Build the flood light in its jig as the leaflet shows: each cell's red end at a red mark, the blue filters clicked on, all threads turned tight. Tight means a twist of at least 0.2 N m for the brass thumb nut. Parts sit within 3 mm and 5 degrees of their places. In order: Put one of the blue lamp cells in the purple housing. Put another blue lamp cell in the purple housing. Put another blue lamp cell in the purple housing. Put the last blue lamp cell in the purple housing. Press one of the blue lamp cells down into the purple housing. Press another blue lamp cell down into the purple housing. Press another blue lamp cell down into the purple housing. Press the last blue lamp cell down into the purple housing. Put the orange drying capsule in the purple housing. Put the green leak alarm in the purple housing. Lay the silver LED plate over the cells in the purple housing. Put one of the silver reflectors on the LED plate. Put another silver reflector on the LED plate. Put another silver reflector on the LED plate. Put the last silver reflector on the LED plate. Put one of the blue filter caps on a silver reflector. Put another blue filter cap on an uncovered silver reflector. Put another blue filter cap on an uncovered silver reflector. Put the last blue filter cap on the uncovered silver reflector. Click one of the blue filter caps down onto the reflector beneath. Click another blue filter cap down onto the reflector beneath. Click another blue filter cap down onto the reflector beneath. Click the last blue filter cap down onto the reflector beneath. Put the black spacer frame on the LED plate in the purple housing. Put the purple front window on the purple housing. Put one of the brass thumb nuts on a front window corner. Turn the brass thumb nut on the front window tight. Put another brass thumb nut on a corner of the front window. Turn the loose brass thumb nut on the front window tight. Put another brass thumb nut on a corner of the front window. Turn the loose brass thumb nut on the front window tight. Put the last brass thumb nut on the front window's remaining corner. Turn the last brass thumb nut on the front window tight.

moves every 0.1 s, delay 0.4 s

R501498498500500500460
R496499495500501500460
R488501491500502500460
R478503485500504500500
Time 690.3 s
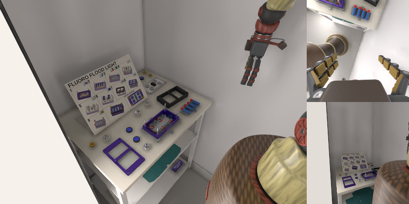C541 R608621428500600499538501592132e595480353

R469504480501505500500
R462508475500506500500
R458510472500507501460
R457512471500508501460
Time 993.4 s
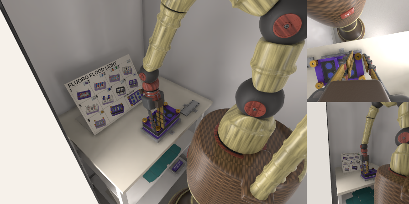C541 R507672399514598485425500434033e536511385

R501500500502500502500
hold
hold
hold
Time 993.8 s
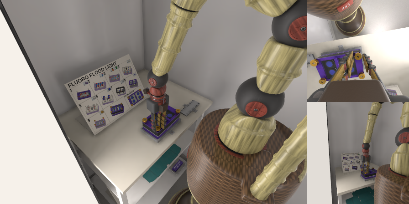C541 R507672398501600499425500434033e542507379

hold
hold
R502499500500505500490
R502500501500513500500
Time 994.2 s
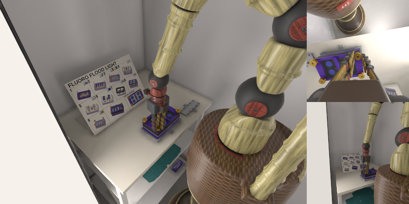C541 R507673398501600500425500434024e542507379

R501500501500531500500
R501500501500550500500
R501500501500559500500
R501500501500561500500
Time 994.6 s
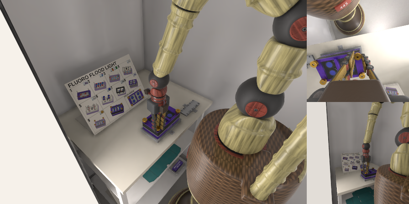C541 R507673398500600500421500438023e542507379

R501500501500561500500
R501500501500562500500
R501500501500562500500
R501500501500561500500
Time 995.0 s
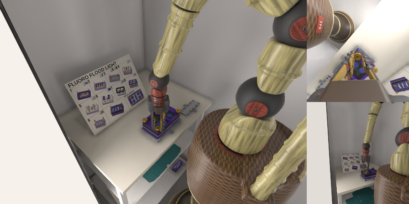C541 R507673398500600500400500505023e542507379

R501500501500561500500
R501500501500562500500
R501500501500562500500
R501500501500561501500
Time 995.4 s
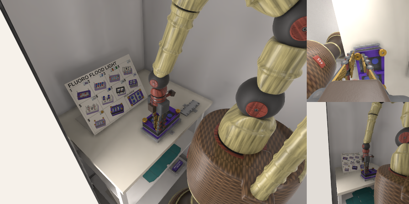C541 R507673398501600500442500581023e542507379

R501500501500561501500
R501500501500561500500
R501500501500561500500
R501500501500562500500
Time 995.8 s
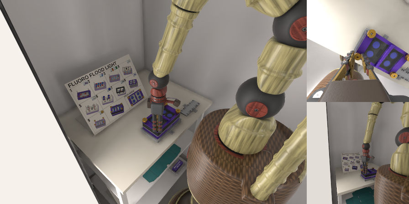C541 R507673398501600500527500596023e542508379

R501500502500562500500
R501499502501561500500
R501499501501561500500
R501499501501559500510
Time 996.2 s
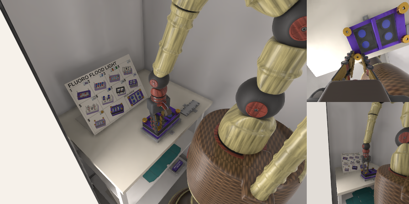C541 R507673398501600499592499539023e542507379

R501499502500546500500
R501499502500528500500
R501499502501508500500
R501499502501490500500
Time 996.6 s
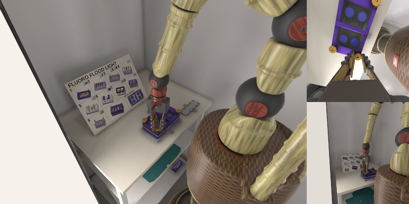C541 R507673398501600499588499453023e541507379

R502499501500468500500
R502499500500450500500
R502499500500441500500
R501499500500439500500
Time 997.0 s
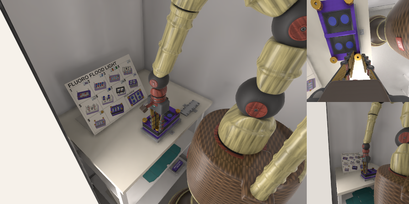C541 R507673398501600500569499428028e541507379

R501499500499439500500
R501499500499439500500
R501499501500440500500
R501498501500440500500
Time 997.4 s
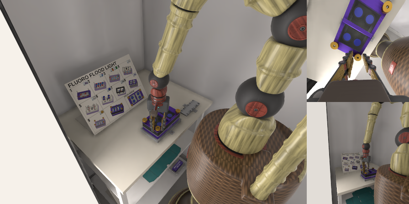C541 R507673399501600500600499492033e541507379

R501498500500439500500
R501499500500439501500
R501499500500439501500
R501498500500439500500
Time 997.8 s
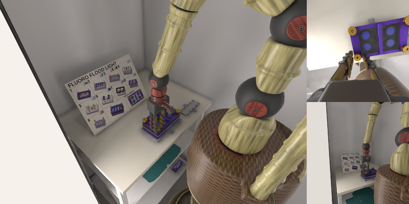C541 R507673399501600500568499573033e541507380

R501498500500439500500
R501499500500439500500
R501499500500439500500
R501499500500440500500
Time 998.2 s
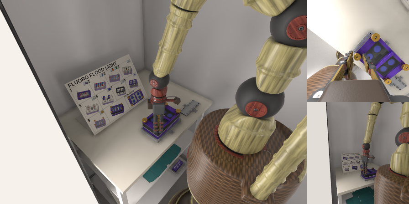C541 R507673399500600500485500599033e541507380

R501498500500440500500
R501498500500439500500
R501499500500439500500
R501499500500441500484
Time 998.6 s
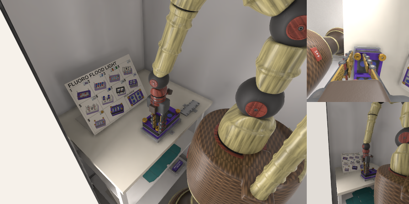C541 R507673399501600500419501559033e541507380

R501499500500451501500
R501498500500463501500
R502498500500479500500
hold
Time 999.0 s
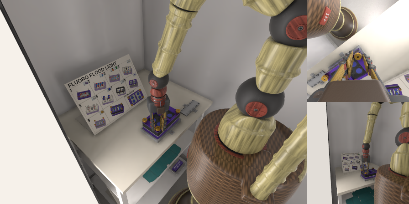C541 R507673399501600500407501464033e540507380

R501499500
R501499500
hold
hold
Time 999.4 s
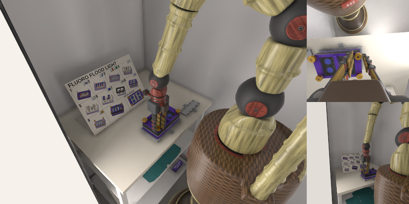C541 R507673399501600500432500427031e541507379

R502499501500525500500
R502499501500550500490
R501499501500560500500
R501499501500561500500
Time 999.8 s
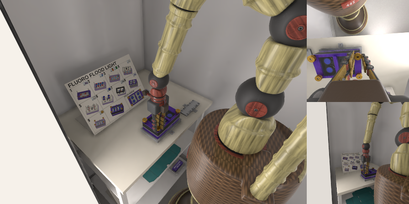C541 R507673398501600500432500426024e541507379

R501499501500561500500
R501499501500560500500
R501499501500560500500
R501499501500561500500
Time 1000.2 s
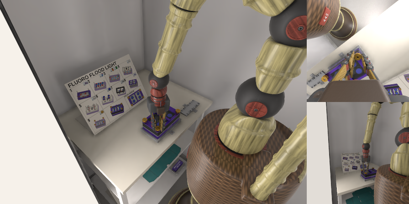C541 R507673398501600500401501486023e541507380

R501499501500561500500e501503500
R501499501500560500500
R501499501500560500500
R501499501500561500500
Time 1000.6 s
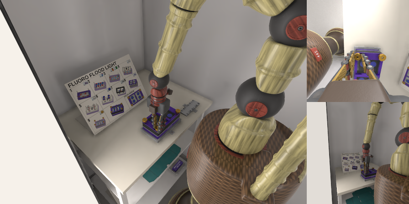C541 R507673398501600500427501568023e540507380

R501499501500561500500
R501499501500560500500
R501499501500560500500
R501499501501561500500
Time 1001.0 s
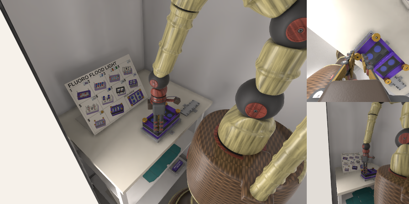C541 R507673398501600500507500600023e541507379

R501499501501561500500
R501499501500560500500
R501499501500560500500
R501499501501561500500
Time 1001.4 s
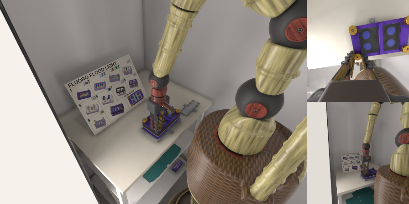C541 R507673398501600499582500557023e541507379

R501499501501561500500
R501499501500558500510
R501499502500544500500
R501499502501527500500
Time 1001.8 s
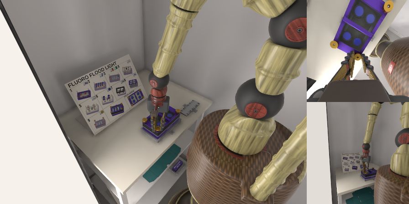C541 R507673398501600499599499483023e541507380

R501498502501508500500
R501498501500491500500
R502499500500468500500
R502499500500449500500
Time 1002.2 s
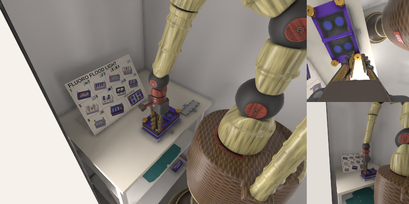C541 R507673398501600499553499415023e541507380

R502499500500440500500
R501499500500439500500
R501499500499439500500
R501498500499439500500
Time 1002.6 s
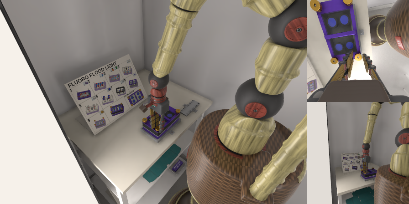C541 R507673399501600500573499432033e541507379

R501498501500440500500
R501499501500440500500
R501499500500439500500
R501499500500439500500
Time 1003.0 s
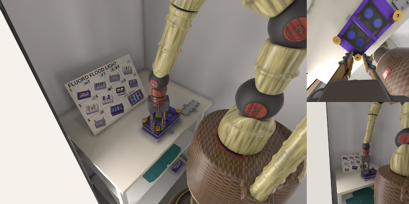C541 R507673399501600500599499515033e540507380

R501498500500439500500e501502499
R501499500500439500500
R501499500500439500500
R501498500500440500500
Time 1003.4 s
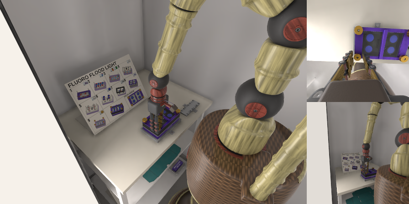C541 R507673399501600500550500586033e540507380

R501499500499440500500
R501499500499439500500
R501499500500439500500
R501498500500439501500
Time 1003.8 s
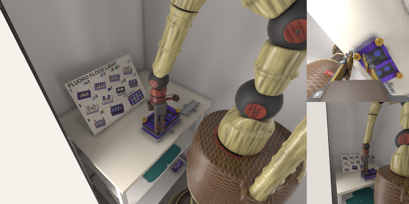C541 R507673399501600500474500597033e541507379

R502499499500439500500
R502499500500441500484
R501499500500451500500
R501498500500463500500
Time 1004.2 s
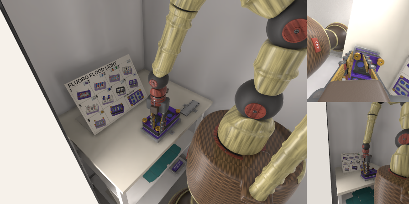C541 R507673399501600500405501530033e541507380

R501498500500480500500
R501499500500493501500
R501499500
hold
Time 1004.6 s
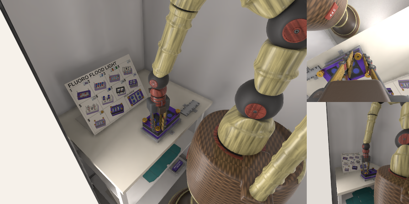C541 R507673399501600500408501460033e540507380

hold
hold
R502499500500525500490
R502499501500549500500
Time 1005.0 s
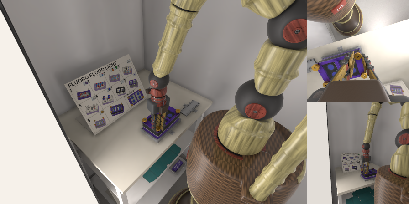C541 R507673399500600500417500444025e541507379

R501499501500560500500
R501499501500561500500
R501499501500561500500
R501499501500560500500
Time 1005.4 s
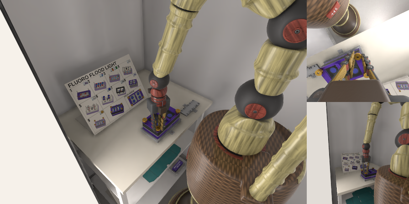C541 R507673398500600500406500465023e541507379

R501499501500560500500
R501499501500561500500
R501499501500561500500
R501499501500561500500
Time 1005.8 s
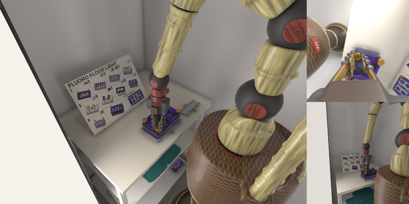C541 R507673398501600500414500551023e541507379

R501499501500560500500
R501499501500560501500
R501499501500561501500
R501499501500561500500
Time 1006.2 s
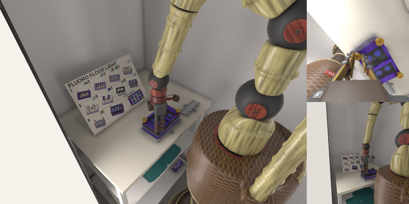C541 R507673398501600500485500599023e541507379

R501499501500560500500
R501499501500560500500
R501499501501561500500
R501499501501561500500
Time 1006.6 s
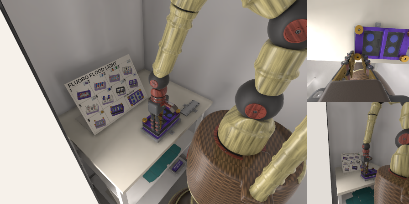C541 R507673398501600500568500573023e541507379

R501499501501560500500
R501499501500560500500
R501499502500561500500
R501499502501558500510
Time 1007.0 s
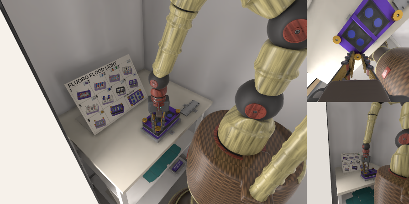C541 R507673398501600499600499493023e541507380

R501499502501544500500
R501499502500528500500
R501499501500509500500
R502498500500490500500
